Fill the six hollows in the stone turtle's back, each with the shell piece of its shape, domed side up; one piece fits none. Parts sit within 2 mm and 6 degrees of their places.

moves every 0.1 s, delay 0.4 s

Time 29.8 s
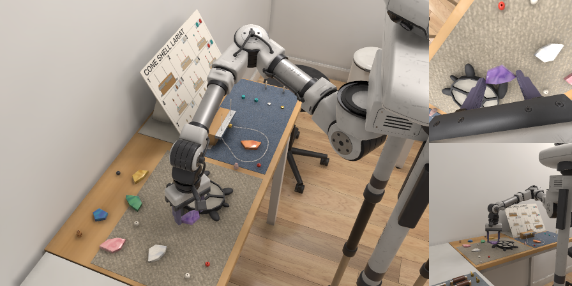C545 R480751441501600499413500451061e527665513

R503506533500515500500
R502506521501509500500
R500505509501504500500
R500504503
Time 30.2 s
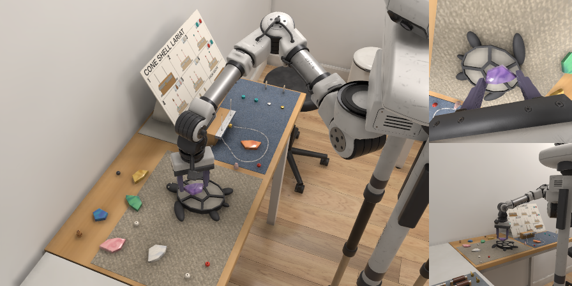C545 R482752464501600499401500485061e543663523

hold
hold
hold
R500503501
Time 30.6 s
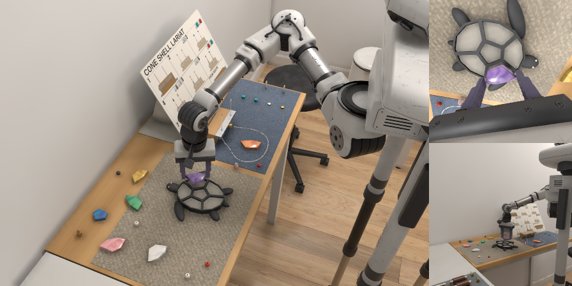C545 R482754469501600499400500493061e546664524

R501507502
R501510501
R501509500
R500506500
R500504500
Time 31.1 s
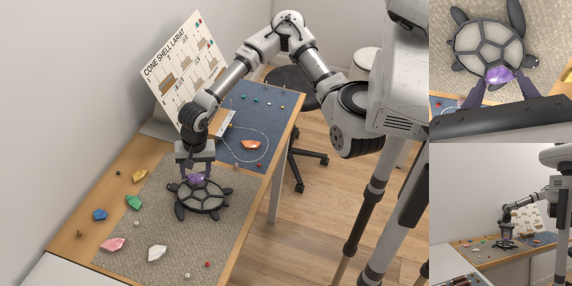C545 R482756470500600500400500493061e546665524

R500503500
R500502500
R500502500
R500502500
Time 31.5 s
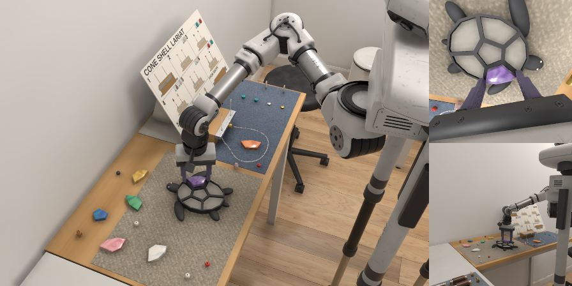C545 R483759470500600500400500493061e546666525

R500502500
hold
hold
R500500500500500500510
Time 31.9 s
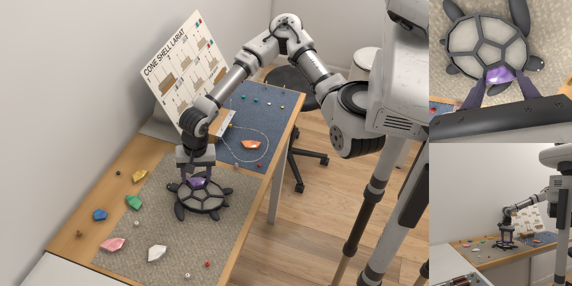C545 R483760470500600500400500493061e546667525

R500501500500500500508
hold
hold
hold
hold
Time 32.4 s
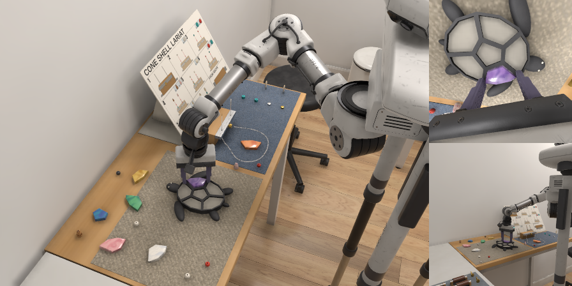C545 R483760470501600500400500493061e545667525

R500497500
R500491500
R496486501500502500500
R489484502500505500500
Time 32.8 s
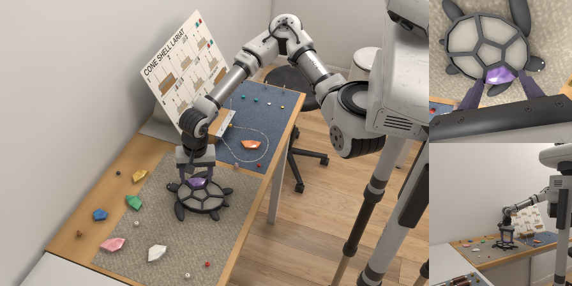C545 R483760470501600500400501493069e545667525

R476488504500511500500
R461494507500518500500
R447499509499525500500
R437501511500530500500
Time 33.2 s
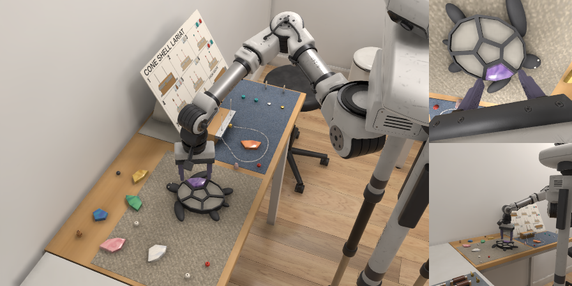C545 R481755470501600500400501496069e545665524

R437502512500530500500
R442504510500528501500
R454506508500522501500
R470507506501515500500
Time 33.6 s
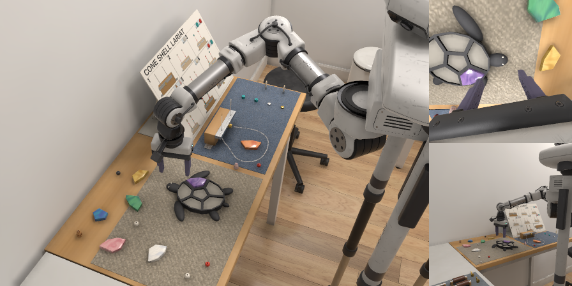C545 R459754474501600499405501531069e533668518

R484507504501508501500
R493505501
hold
R500501500
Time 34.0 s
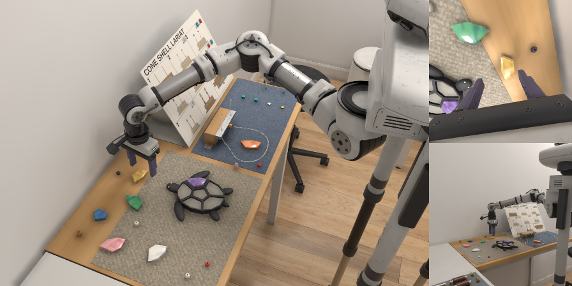C545 R439756478501600499421502561069e520673510

R500501500500500500500
hold
hold
R501503501
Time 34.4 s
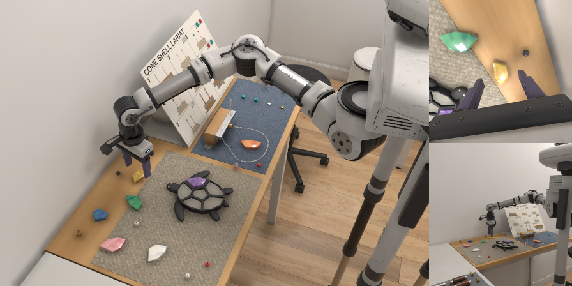C545 R438757478500600499421501562069e519674509

R501506502
R501511502
R500515502
R500514501
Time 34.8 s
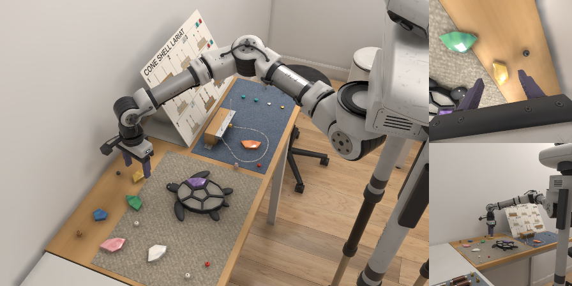C545 R438758478500600499422501562069e519674509

R500509500
R500504499
hold
R500500500
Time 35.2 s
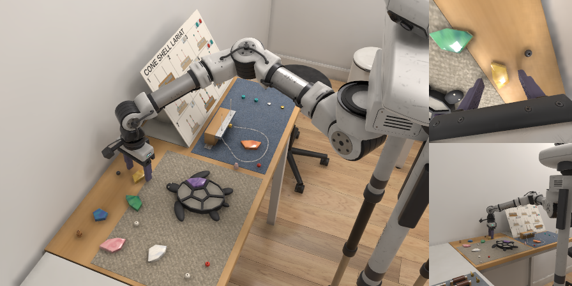C545 R438763479500600499422501562069e519677509

hold
R500500500500500500460
R500500500500500500460
R500500500500500500460
hold
R500500500500500500460
R500500500500500500460
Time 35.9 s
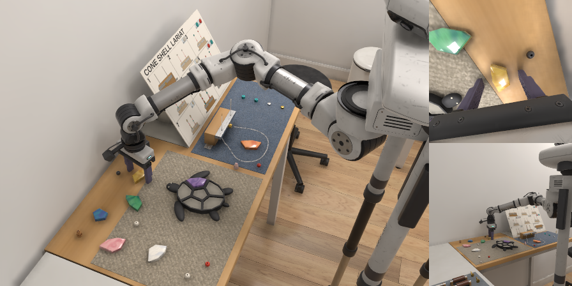C545 R438764479500600499421501562069e518678509

R500500500500500500490
R500500500500500500490
R500499500500500500490
R500493500
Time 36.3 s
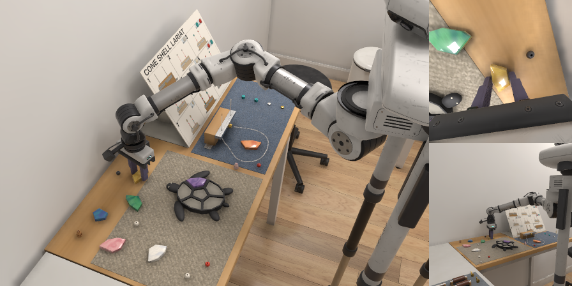C545 R438764479500600499421501562032e518678509

R501485500
R504475497500504500500
R509470493500509500500
R518477488500517500500
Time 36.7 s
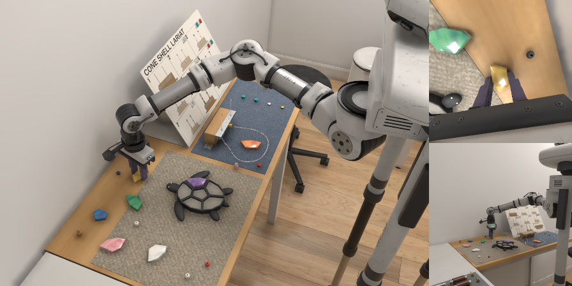C545 R438764479500600499421501562031e519677509

R527488483500524499500
R533496477500531499500
R537499474500536500500
R540500473500537500500
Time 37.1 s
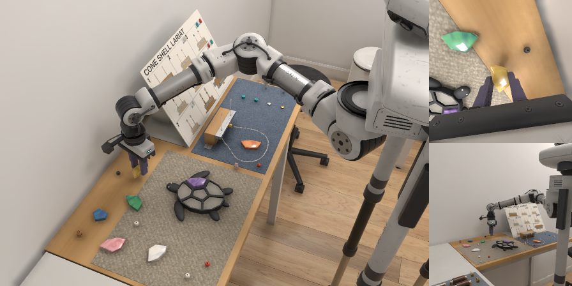C545 R441754477500600499428500569031e522670511

R540500473499537500500
R539501473499538500500
R538501474500538499500e508495504
R535503476500534499500e506501505
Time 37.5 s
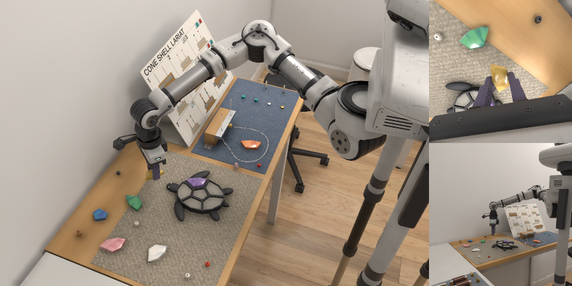C545 R458752465500600500474500597031e528662513

R530505479499529500500e503498501
R522506485500521500500e500497499
R513506491500513499500e498500499
R506506495499506499500
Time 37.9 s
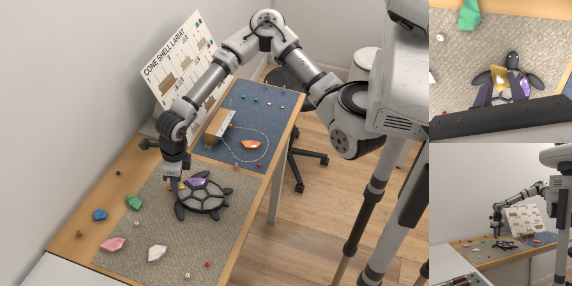C545 R472752455500600500522500598031e531658514

R502504499
hold
hold
R499500500
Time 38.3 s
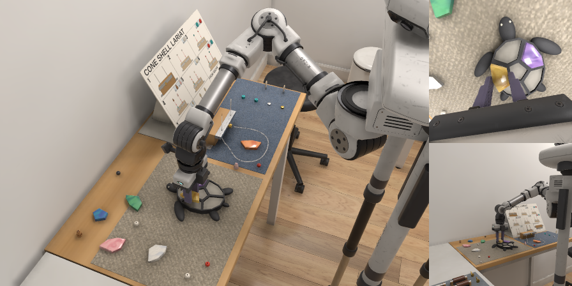C545 R481755450501600499547500588031e531658514

hold
hold
R501503499
R501506498501501500500
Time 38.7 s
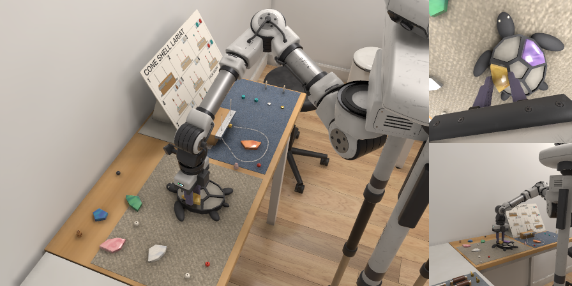C545 R481755450501600499548501588031e531658514

R501507498
R500506499
R500505500
R500504500
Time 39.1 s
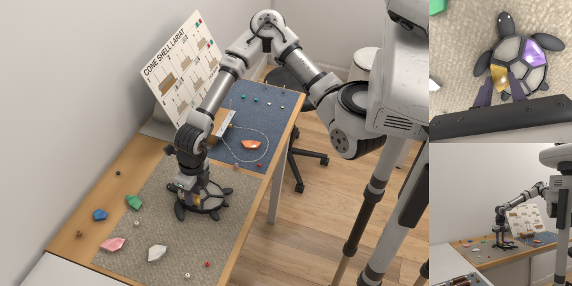C545 R481757449501600499548500588031e530658514

R500503500
R500502500
R500502500
R500502500
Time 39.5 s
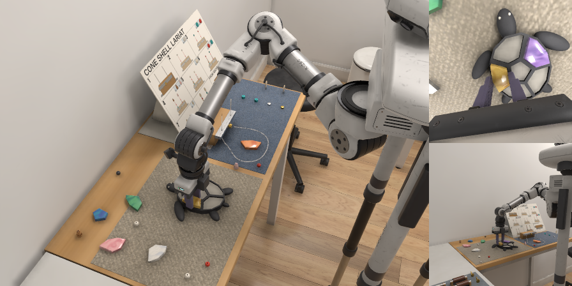C545 R481759449501600500549500587031e529660514

R500502500
hold
hold
R500501500500500500526
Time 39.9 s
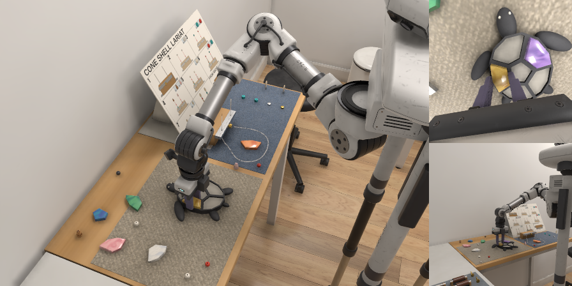C545 R481760449501600500548500587031e529660514

hold
hold
hold
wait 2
R500497501
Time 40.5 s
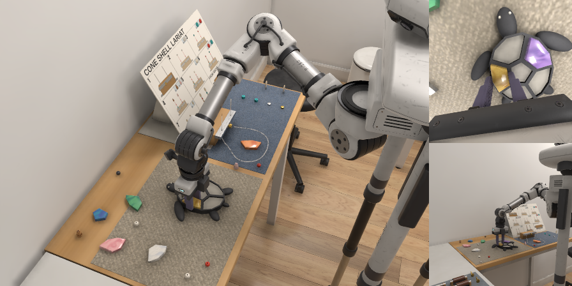C545 R481760449501600500548500587046e529660514

R500491500
R497486499500502500500
R491485499500505500500
R479488497500512500500
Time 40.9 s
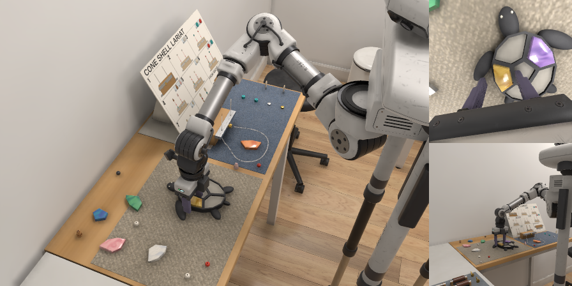C545 R481760449501600500549500587057e529660514

R465494495500519500500
R452499493500526500500
R443500492500532500500
R439500492500534500500
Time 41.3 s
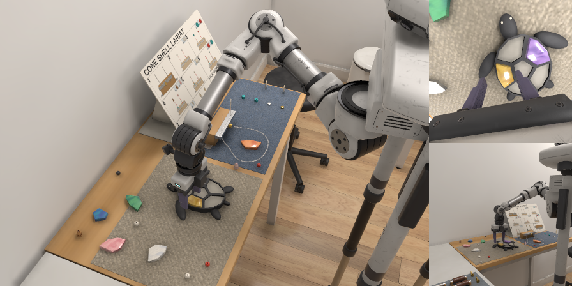C545 R475754448501600500559500581057e528658512

R438500492500535500500
R438500492500535500500
R437501492500535501500
R441502492500533501500
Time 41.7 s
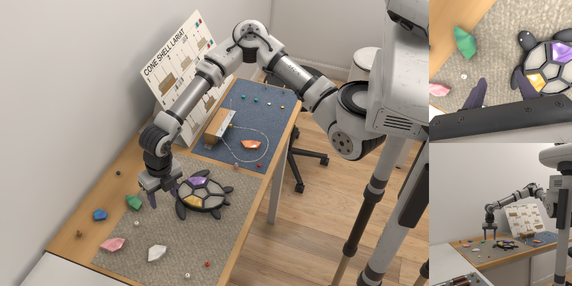C545 R453754445501600500586499551057e515662502

R447504493500529500500
R459507495500523500500
R473509497501516501500
R485508499501508501500
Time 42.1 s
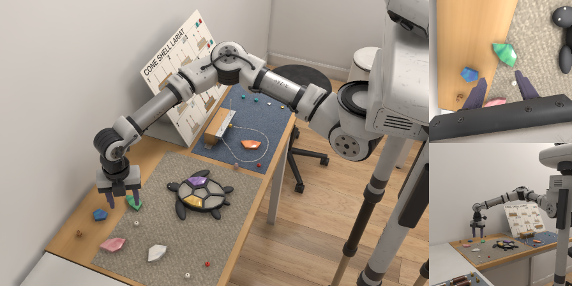C545 R427754442501600499600499502057e501670485

R494505500500503501500
R499503500
hold
hold
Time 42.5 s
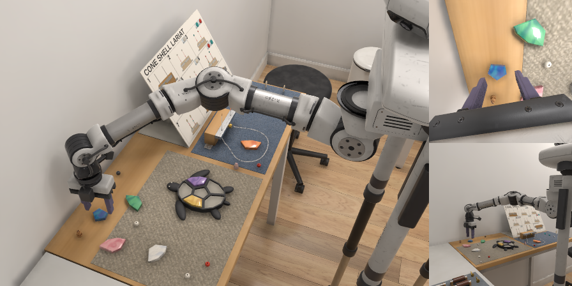C545 R414757440501600499597498477057e495677473

R499503501
R499507501
R499512500
R499514500
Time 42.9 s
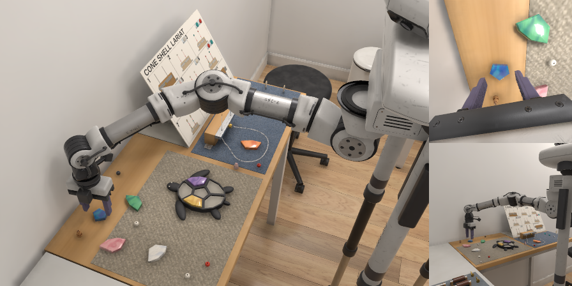C545 R414758440501600499597499476057e495677473

R500513500
R500509500
R500504499
hold
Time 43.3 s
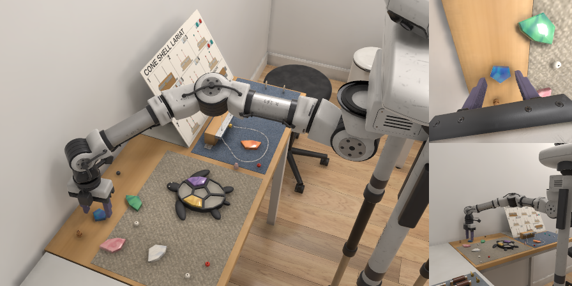C545 R413763441501600499597499476057e494680472

R500500500
hold
R500500500501500500460
R500500500501500500460
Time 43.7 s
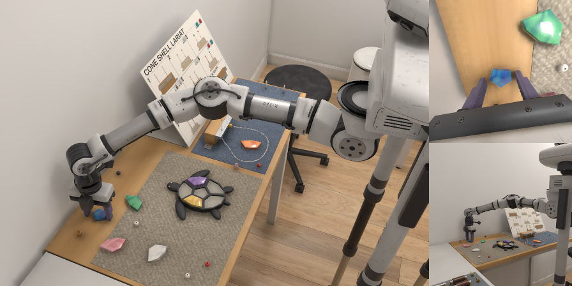C545 R413764441501600499597499477057e494681472

R500500500500500500460
hold
R500500500500500500460
R500500500500500500460
R500499500500500500490
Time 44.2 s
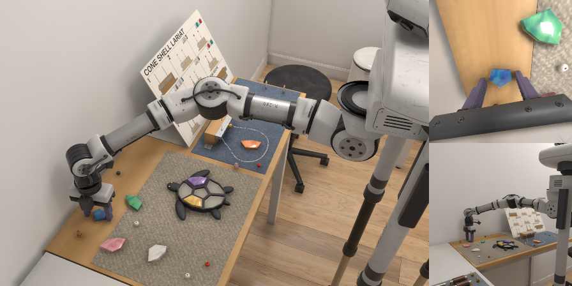C545 R413765441501600500597499476053e494681472

R500493500500500500490
R500485500500499500490
R503475500500495500500
R508471501500490500500
R516477504500481500500
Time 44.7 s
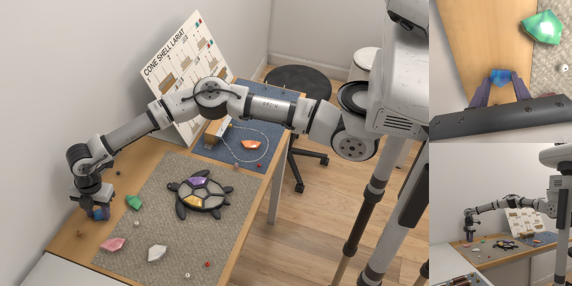C545 R413764441501600500597499476041e494681472

R523488506500472500500
R528496508499465500500
R531499509499460500500
R534500509500458499500
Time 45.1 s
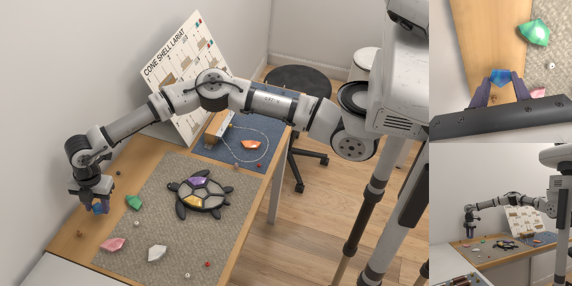C545 R417753441500600500600500492041e497673477

R534499508500458500500
R533500508500458500500
R533500509500458500500
R534500509500458499500
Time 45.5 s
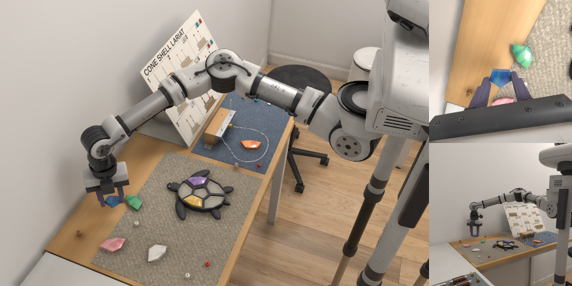C545 R428752444500600499591500540041e504669490

R534500509500458499500
R534500508500458500500
R533500508500458500500
R533500509500458499500
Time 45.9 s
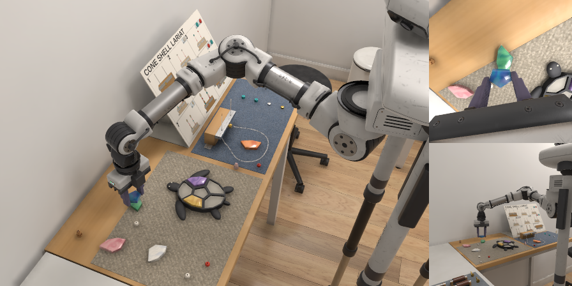C545 R443752448500600500550500587041e513666501

R533500509500457499500
R534500509500457500500
R534500508500458500500
R534501508500458500500
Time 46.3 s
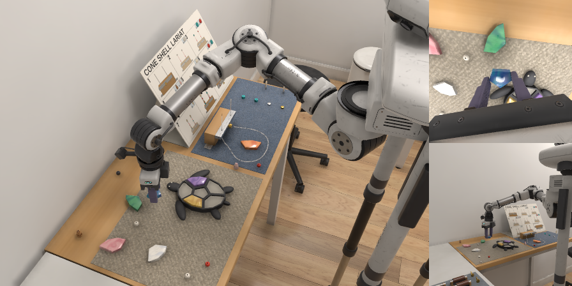C545 R458752451500600500489500599041e522665510

R533502509500459499500
R530503508500462499500
R526504506500467500500
R518506504500477500500
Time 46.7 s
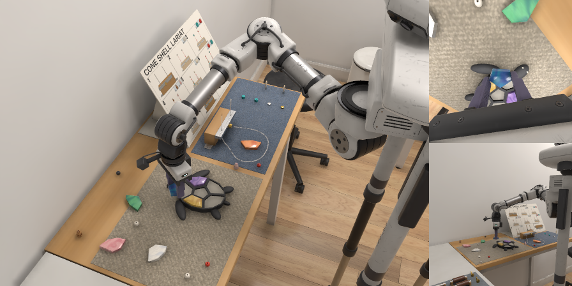C545 R474752455500600500427500568041e533664517

R511507503500486499500
R505506502500493499500
R502504501
hold
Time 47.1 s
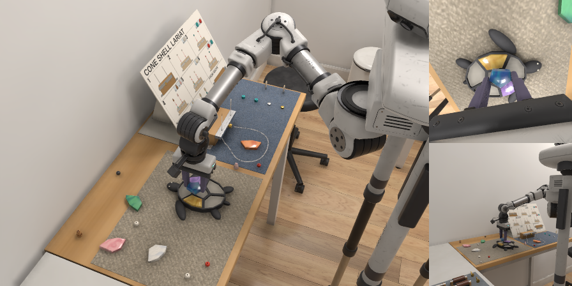C545 R485754458500600499404500529041e541664522

hold
hold
R500503502500499500500
R500505504500498501500
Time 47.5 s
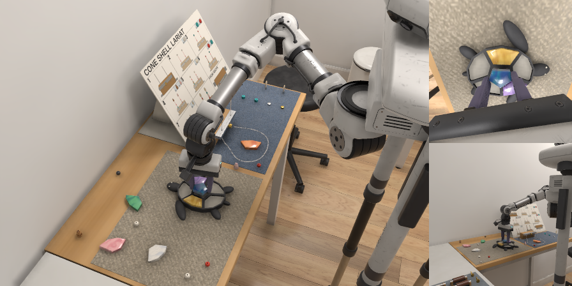C545 R487756459501600499402501521041e542665522

R500506503
R500506501
R500505500
R500504500
R500503500
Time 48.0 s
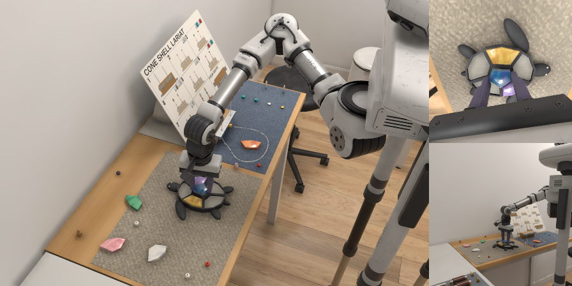C545 R487757460500600499402500519041e542666523

R500502500
R500502500
R500502500
hold
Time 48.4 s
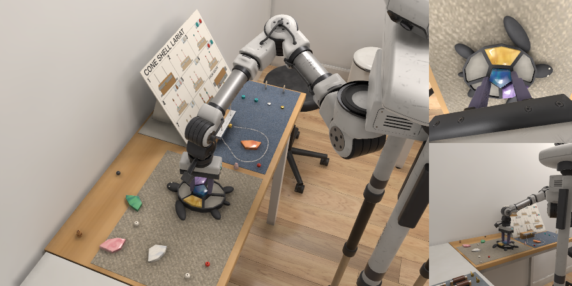C545 R487759460500600499402500519041e542667523

hold
R500501500500500500537
hold
hold
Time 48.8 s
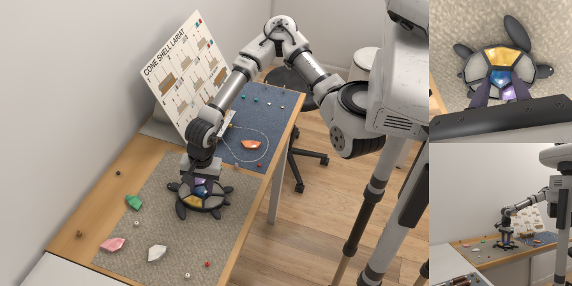C545 R487760460500600499402500519041e542667523

hold
hold
hold
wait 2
R500498500
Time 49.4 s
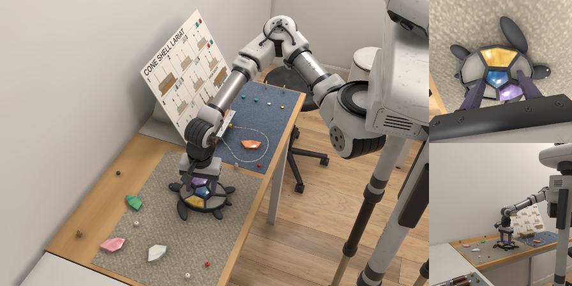C545 R486760460500600499402501519078e541667523

R501491500
R499486496500498500500
R495485490500495500500
R488488479500489500500
R482494466500482500500
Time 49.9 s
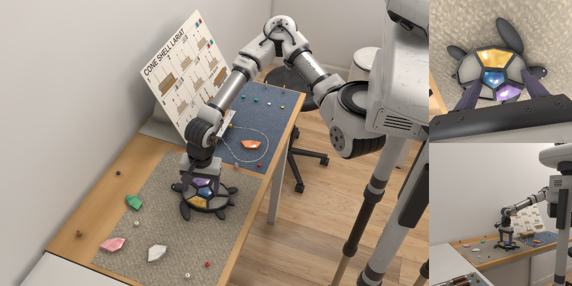C545 R487758459500600499402501519078e542666523

R476499453500475500500
R471500444500471500500
R469500440500469500500
R468501438500468500500e450515453
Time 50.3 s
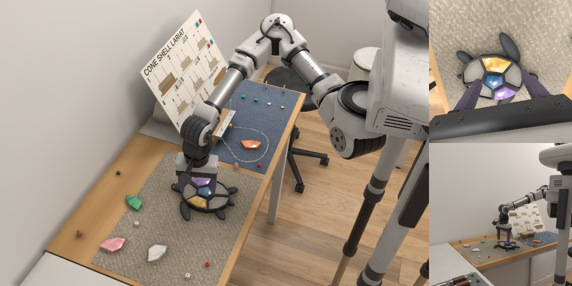C545 R482754451501600499400501503078e534665519

R470502442500469500500e458517455
R474504449500472501500e466514457
R479505460500479501500
R486506473500486501500
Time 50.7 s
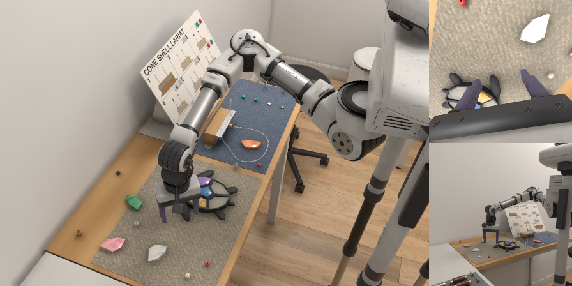C545 R469754426501600500409501459078e512670501

R493507486499492500500
R497505496
R499502500
hold
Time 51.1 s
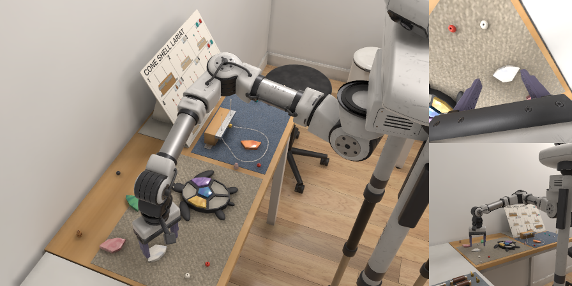C545 R459756408501600500428501430078e501675485

hold
R500503501
R500506502
R501511503
